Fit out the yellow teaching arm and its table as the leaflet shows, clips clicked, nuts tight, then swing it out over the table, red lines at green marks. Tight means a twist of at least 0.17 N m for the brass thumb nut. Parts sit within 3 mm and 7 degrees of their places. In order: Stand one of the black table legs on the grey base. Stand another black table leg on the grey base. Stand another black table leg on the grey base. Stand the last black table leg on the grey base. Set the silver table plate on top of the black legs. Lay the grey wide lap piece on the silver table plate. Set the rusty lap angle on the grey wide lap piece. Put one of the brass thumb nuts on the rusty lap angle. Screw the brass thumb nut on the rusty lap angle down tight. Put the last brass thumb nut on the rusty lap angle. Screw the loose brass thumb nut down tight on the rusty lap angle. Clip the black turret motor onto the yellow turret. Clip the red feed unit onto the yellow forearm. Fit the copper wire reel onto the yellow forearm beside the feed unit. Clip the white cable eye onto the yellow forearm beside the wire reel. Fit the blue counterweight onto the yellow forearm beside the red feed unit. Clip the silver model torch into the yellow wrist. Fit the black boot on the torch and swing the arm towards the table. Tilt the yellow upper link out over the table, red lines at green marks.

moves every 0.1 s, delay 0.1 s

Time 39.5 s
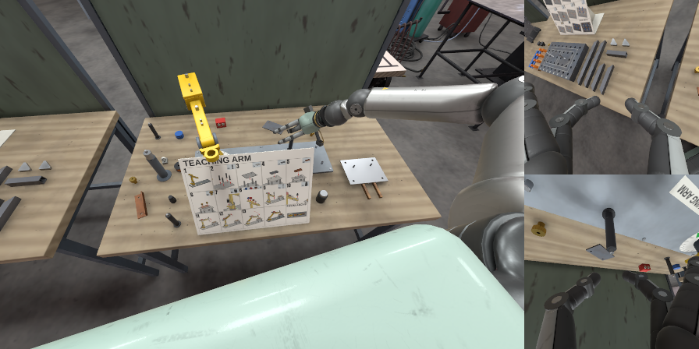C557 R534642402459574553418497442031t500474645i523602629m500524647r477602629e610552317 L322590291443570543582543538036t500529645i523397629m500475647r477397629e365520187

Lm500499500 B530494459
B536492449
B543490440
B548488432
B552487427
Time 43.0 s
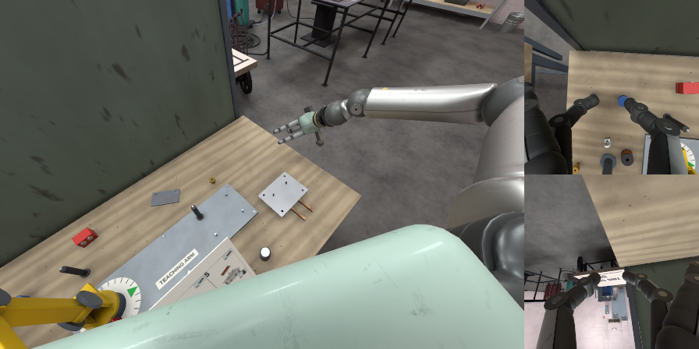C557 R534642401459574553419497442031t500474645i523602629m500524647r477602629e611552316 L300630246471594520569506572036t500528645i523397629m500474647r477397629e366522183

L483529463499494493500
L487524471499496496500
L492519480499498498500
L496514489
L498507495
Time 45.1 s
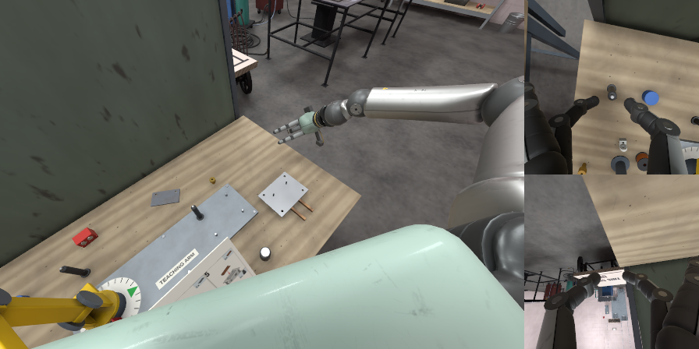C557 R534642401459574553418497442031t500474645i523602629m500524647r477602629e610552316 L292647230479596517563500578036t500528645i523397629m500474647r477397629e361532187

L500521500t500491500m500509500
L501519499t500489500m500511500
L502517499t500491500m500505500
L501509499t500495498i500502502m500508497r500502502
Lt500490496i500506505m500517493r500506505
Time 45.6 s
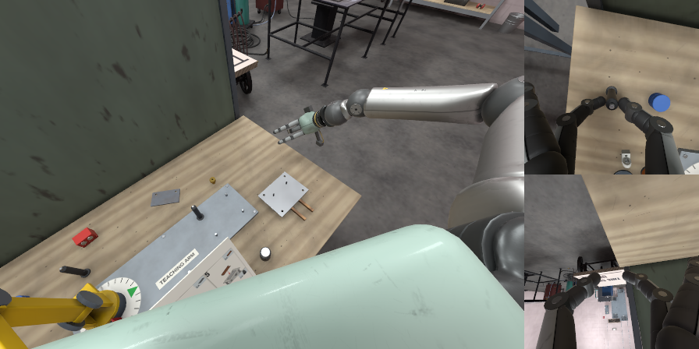C557 R534642401459574553419497442031t500474645i523602629m500524647r477602629e611552316 L293658230480597516564501577016t500518645i523397629m500484647r477397629e359539190

L501499499t500485493i500506505m500525488r500506505
Lt500484493i500506505r500506505
Li500506505m500523489r500506505
L501498499i500506505r500506505
L501494499i500507505r500507505
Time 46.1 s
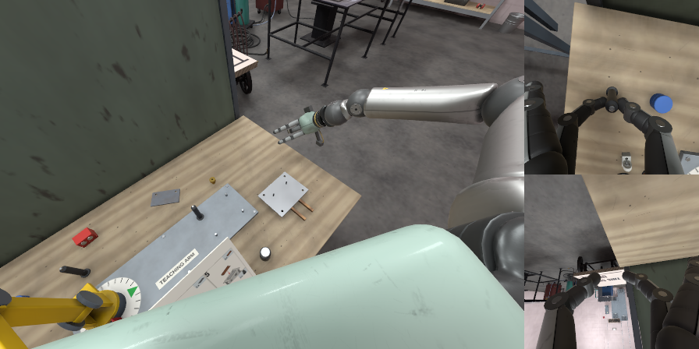C557 R534642401459574553418497442031t500474645i523602629m500524647r477602629e611552316 L293660230480597516564501577012t500516644i523404635m500487646r477404635e358539190

L501489499e502498495
L501482500
L501478500i500502501r500502501
L502478499i500503501r500503501
L502482499
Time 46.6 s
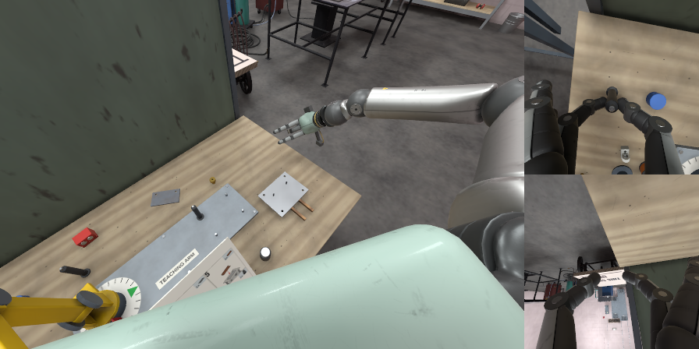C557 R534642401459574553418497442031t500474645i523602629m500524647r477602629e611552316 L292653230480597516564501577012t500516644i523412640m500487646r477412640e360536188

L501489500i500504502r500504502
Li500506503r500506503
hold
L501499499i500505502r500505502
L502497500
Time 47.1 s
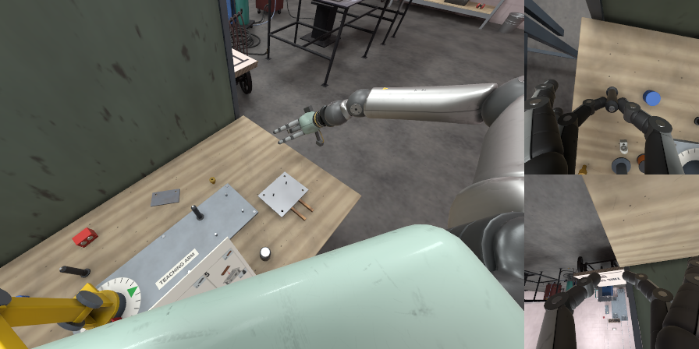C557 R534642401459574553418497442031t500474645i523602629m500524647r477602629e611552316 L292648230480597516564501577012t500516644i523419644m500487646r477419644e361533187

L508490508
L516483518500501500500
L526481531500503499500
L534484539499504499500
L538487543499505499500
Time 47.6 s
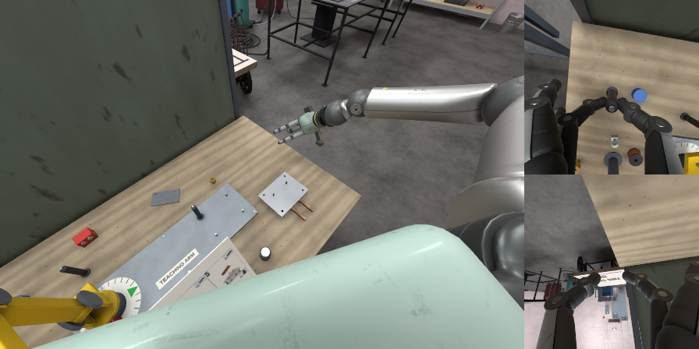C557 R534642401459574553418497442031t500474645i523602629m500524647r477602629e611552316 L299643238481597516565500576012t500516644i523422645m500487646r477422645e362530186

L539489543499505498500
L540491542499505498500e494513507
L541491542500505498500
L542491541500506498500
L543493540499506498500
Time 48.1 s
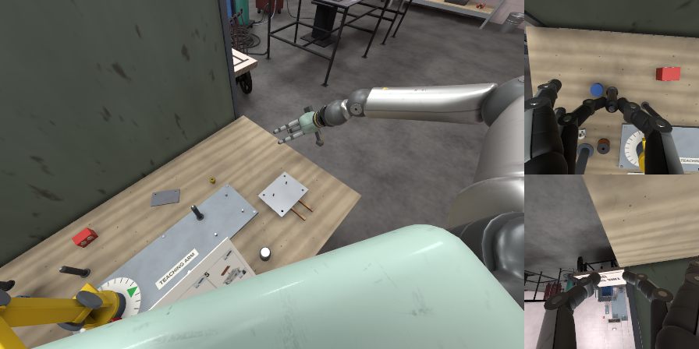C557 R534642401459574553418497442031t500474645i523602629m500524647r477602629e611552315 L320637262485597516572500569012t500516644i523422645m500487646r477422645e360533189

L545493540499507498500
L544493538500508498500
L546493537500509498500
L545494535500509498500
L534495526500507499500
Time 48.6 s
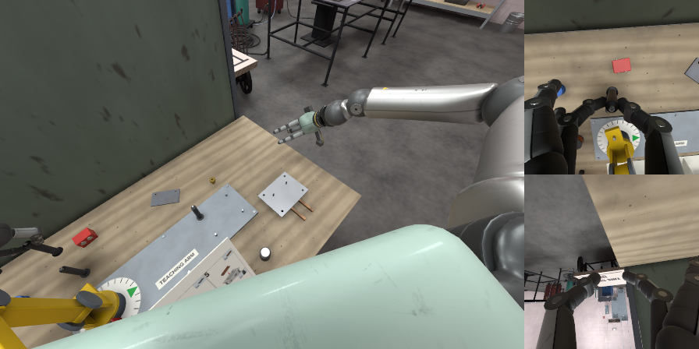C557 R534642401459574553418497442031t500474645i523602629m500524647r477602629e611552315 L345633284490598517581498558012t500516644i523422645m500487646r477422645e355550199

L525496517500505499500e497515521
L521497513500505499500e498503517
L521496514501505499500e498500518
L525497515500506499500e498500521
L533496520500508499500e498498527
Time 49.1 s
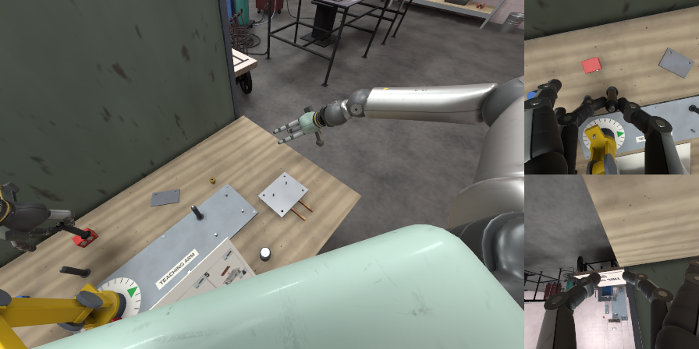C557 R534642401459574553418497442031t500474645i523602629m500524647r477602629e611552315 L360632295494598518587496549012t500516644i523422645m500487646r477422645e353558210

L541494525501510499500e499497532
L547493527501512499500e501497539
L551493527501514499500e503497542
L553492526502515499500e505492543
L553493524502515499500e507485543
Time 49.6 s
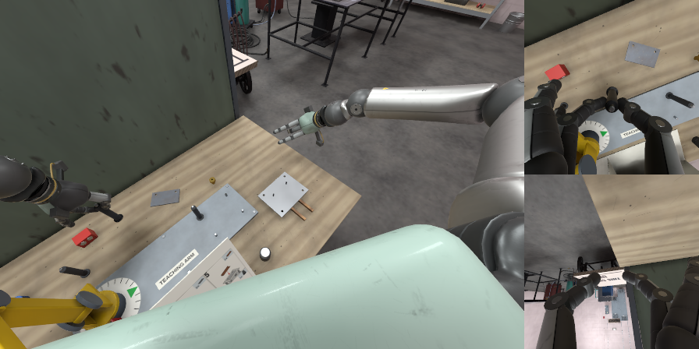C557 R534642401459574553418497442031t500474645i523602629m500524647r477602629e611552315 L383629308499598520595495530012t500516644i523422645m500487646r477422645e354556228

L555492523502516499500
L556493522502517500500
Re498501503 L555494520502516500500e519464546
L556494519502516501500e524452547
L556493519502515502500e527469547
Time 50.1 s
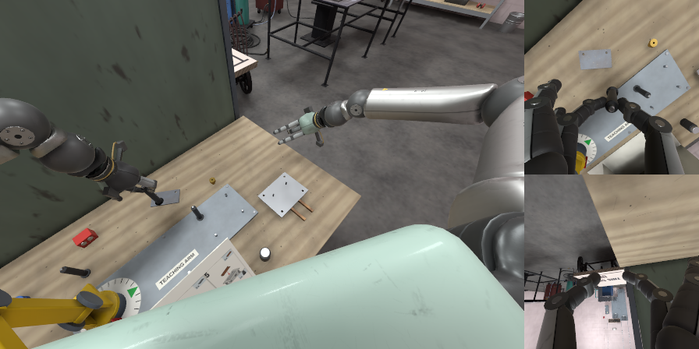C557 R534643401459574553418497442031t500474645i523602629m500524647r477602629e611552315 L413626321506597522600494500012t500516644i523422645m500487646r477422645e360548252

L558495518502515501500e531488547
L556499518502514501500
R499499499 L555503518503513502500
L553509518503511503500
L548516518502509502500
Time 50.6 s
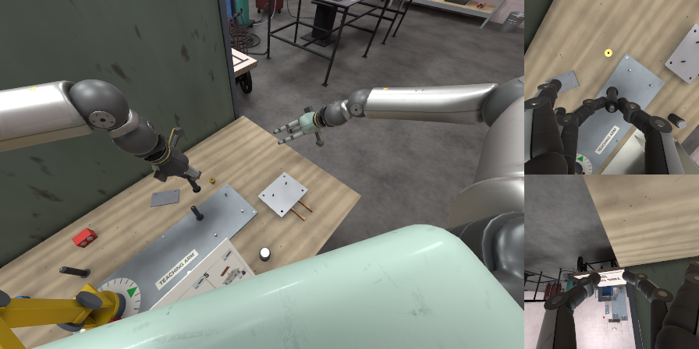C557 R534643401459574553418497442031t500474645i523602629m500524647r477602629e610552315 L444625332508597524596499473012t500516644i523422645m500487646r477422645e378539277

L537523515501507501500
L523527510501504501500
L511525505
L504520501
L500512499
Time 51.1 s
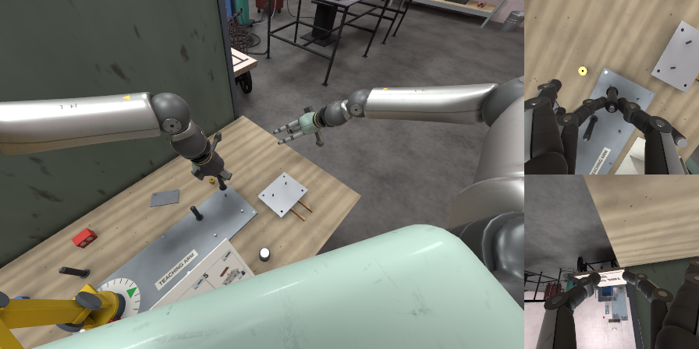C557 R534643400459574553418497442031t500474645i523602629m500524647r477602629e610552314 L461637339507597524593503462012t500516644i523422645m500487646r477422645e393546290

L499504498
hold
hold
hold
hold
hold
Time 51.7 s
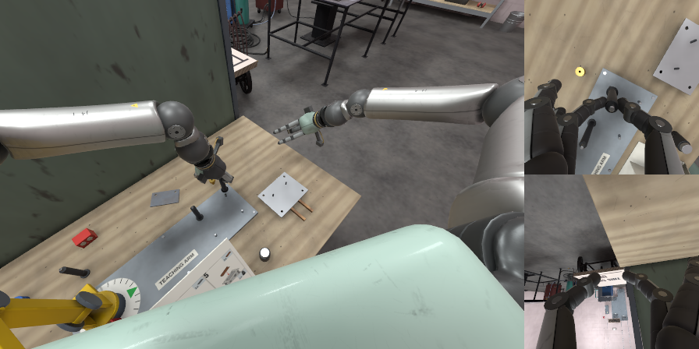C557 R534643401459574553418497442031t500474645i523602629m500524647r477602629e610552315 L462641339507597525593503462012t500516644i523422645m500487646r477422645e394548291

L498499498
hold
hold
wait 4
L498506501
L497513503500500501500
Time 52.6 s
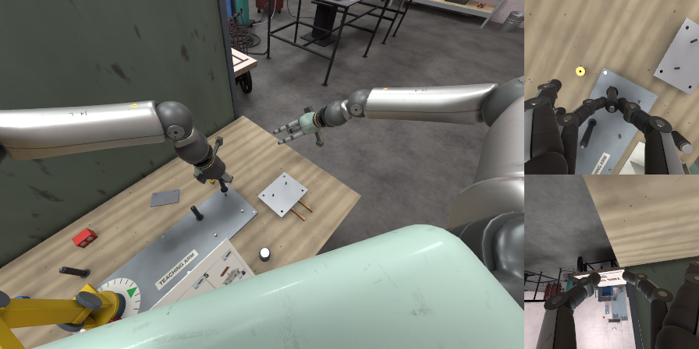C557 R534643401459574553418497442031t500474645i523602629m500524647r477602629e610552315 L461641339507597525593503462012t500516644i523422645m500487646r477422645e393548291

L498517502
L499517500
L499514498
L499510499
L499507498e502501502
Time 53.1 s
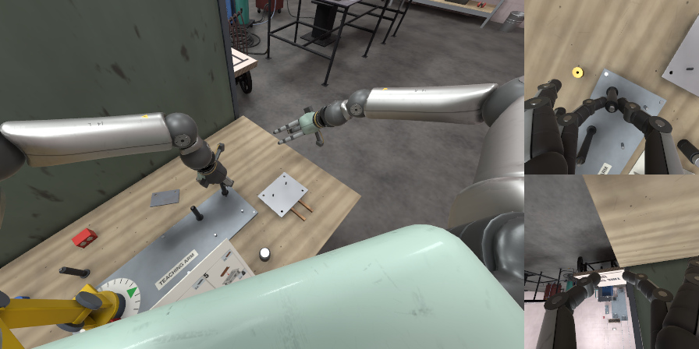C557 R534643400459574553419497442031t500474645i523602629m500524647r477602629e610552315 L461650340506597524593504462012t500516644i523422645m500487646r477422645e395553291

L500505498e502500502
L500503498
L499502498
L499503498
L499503499
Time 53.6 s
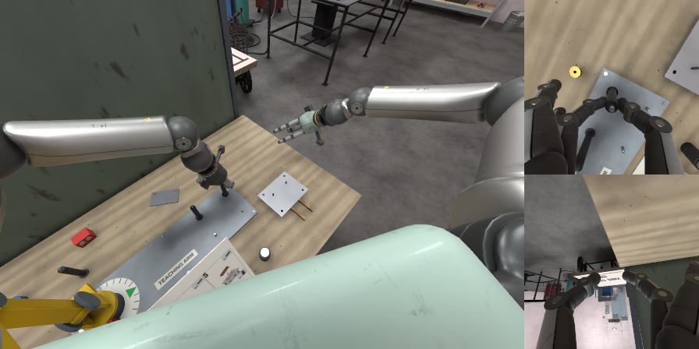C557 R534641401459574553419497442031t500474645i523602629m500524647r477602629e610551314 L461651340506597525593504462012t500516644i523422645m500487646r477422645e395553292

L499502499
hold
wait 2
L500502499
L500505499
L499506498
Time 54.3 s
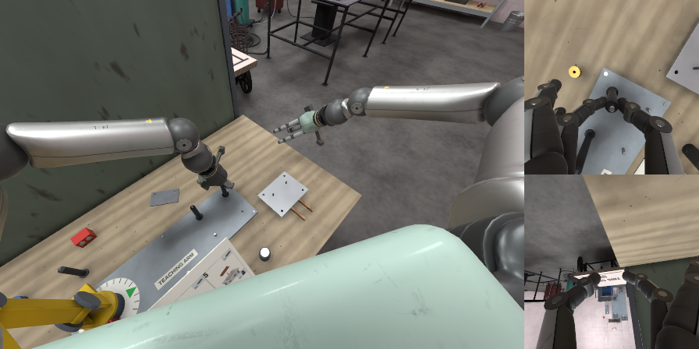C557 R534641401459574553419497442031t500474645i523602629m500524647r477602629e610551314 L461653340506597525593504462012t500516644i523422645m500487646r477422645e395554292

L499505499t500488495i500501500m500518492r500501500
L499502499t500496499i500501500m500506498r500501500
Lt500501500i500499500m500499500r500499500
Li500499500r500499500
L499499499t500501500
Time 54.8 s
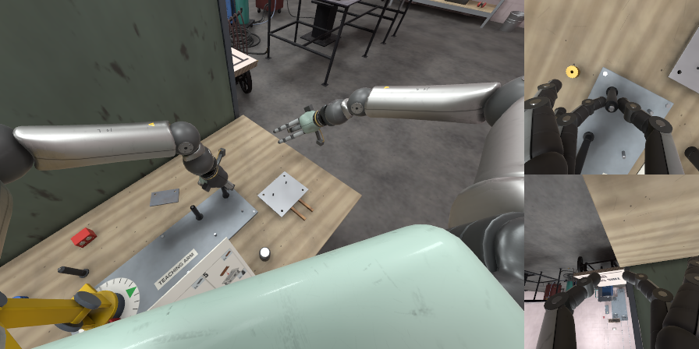C557 R534641401459574553418497442031t500474645i523602629m500524647r477602629e610551315 L461655340506597525593504462015t500517644i523421645m500485646r477421645e396555292

Lt500501500m500500499
L499498499t500503500m500498500
L499494499t500508500i500492496m500492500r500492496
L500487499t500508500i500486492m500492500r500486492
L500478499t500505500i500486492m500494500r500486492
L500472498i500487491r500487491
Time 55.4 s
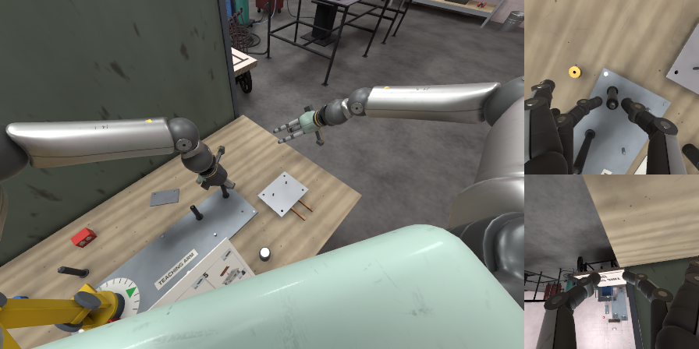C557 R534641401459574553419497442031t500474645i523602629m500524647r477602629e610551314 L461651340506597525593504462029t500524644i523412640m500478646r477412640e395553292

L499473498i500490492m500499501r500490492
L499477499i500492494r500492494
L500486499i500495496r500495496
Li500497498r500497498
L499499499
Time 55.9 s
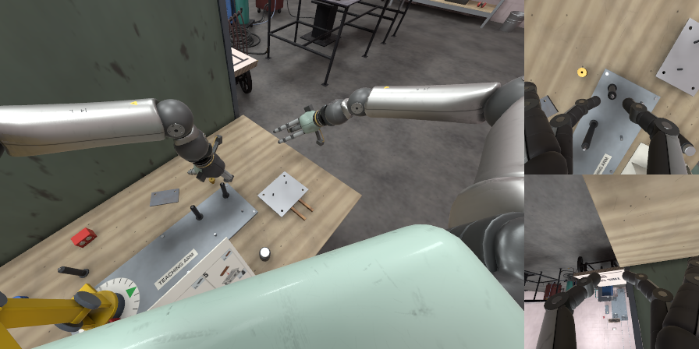C557 R534641401459574553418497442031t500474645i523602629m500524647r477602629e610551315 L461640340506597525593503462032t500525644i523398630m500476647r477398630e394546291

hold
L498498498t500502501m500498500
L492491492498496500500
L483485486496492499500
L469490477495486499500t500501500
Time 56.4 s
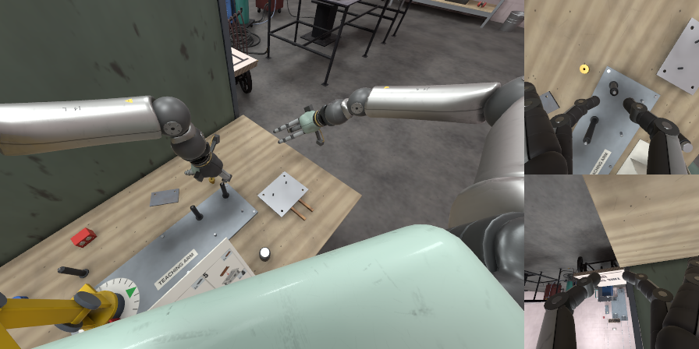C557 R534642400459574553419497442031t500474645i523602629m500524647r477602629e610551314 L458638338506597523594503466035t500527645i523397629m500474647r477397629e393545290

L456499470493481499500
L450506469493477499500
L448510470493474498500
L449511471493473498500e468506467
L448511471493472497500e470504464
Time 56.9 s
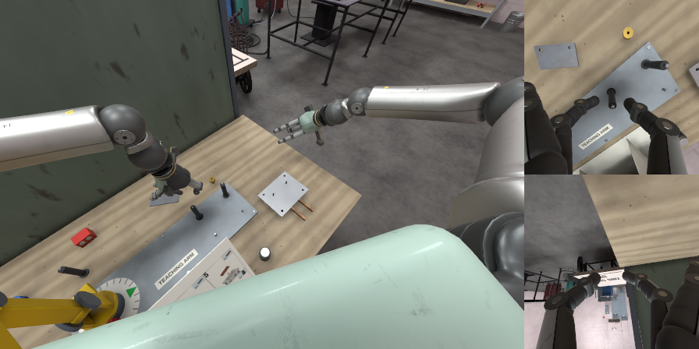C557 R534641401459574553419497442031t500474645i523602629m500524647r477602629e611551315 L434640323502599512600497507036t500527645i523397629m500474647r477397629e377546277

L449510471493471497500e472507462
L450510471494470497500e475510460
L449509471495470497500e476508456
L449507472495470496500e478505454
L449507471495469496500e482506454
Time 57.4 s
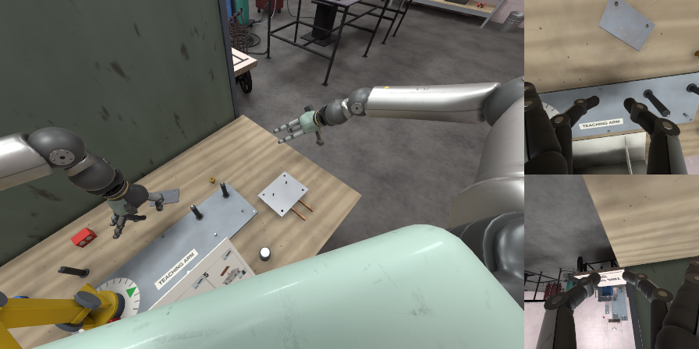C557 R534641401459574553419497442031t500474645i523602629m500524647r477602629e611552315 L405645308504600503580495560036t500527645i523397629m500474647r477397629e361550254

L448506470495469496500e485504454
L448503469495470495500
L449502469496471495500
L449500467496472495500
L451497467497474495500
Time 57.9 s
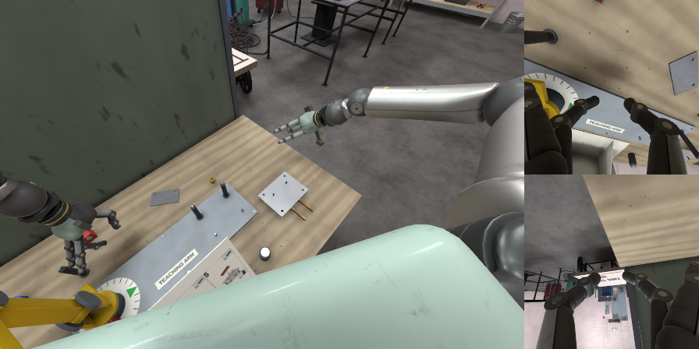C557 R534642401459574553419497442031t500474645i523602629m500524647r477602629e611552315 L377648292514599499533496594036t500527645i523397629m500474647r477397629e353552227

L452496466497475495500
L457494467498478495500
L464493471498482495500
L472494475498486496500
L481497481499491498500
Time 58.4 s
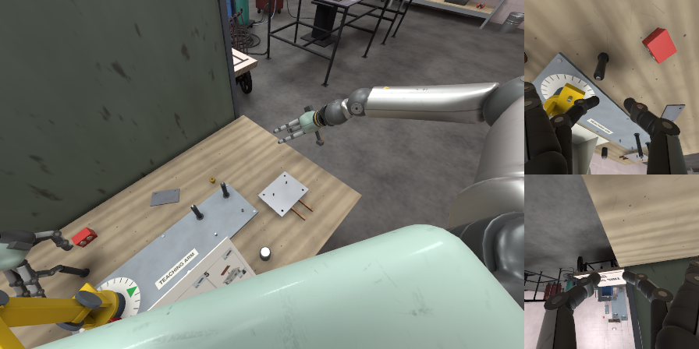C557 R534641401459574553419497442031t500474645i523602629m500524647r477602629e611552315 L354646275525597503492499600036t500527645i523397629m500474647r477397629e354553206

L489500488500496499500
L495500494
hold
hold
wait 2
L502499499
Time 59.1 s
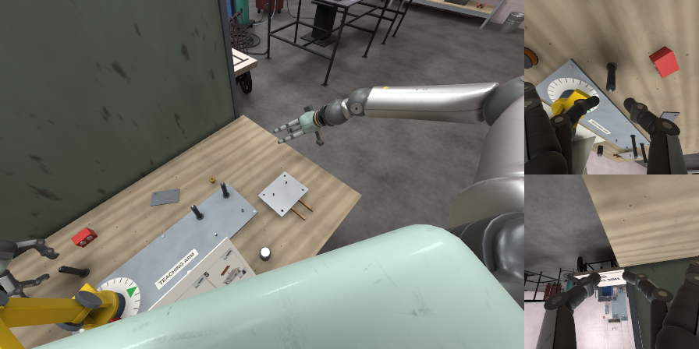C557 R534642401459574553419497442031t500474645i523602629m500524647r477602629e611552315 L349646271526596504486500599036t500527645i523397629m500474647r477397629e354553202

L502499500
hold
hold
hold
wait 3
L503507497499499500500
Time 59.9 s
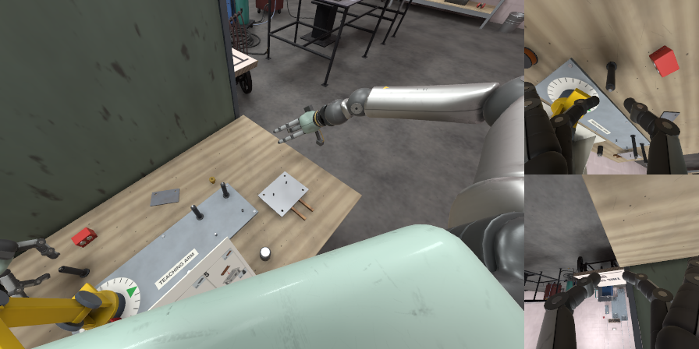C557 R534642401459574553418497442031t500474645i523602629m500524647r477602629e611552315 L350646271526596504486500599036t500527645i523397629m500474647r477397629e354553202

L504516496t500498500m500503500
L503520497t500494500m500506500
L501520498500500501500t500491500m500509500
L501519499t500489500m500511500
L501517499t500496499m500502499
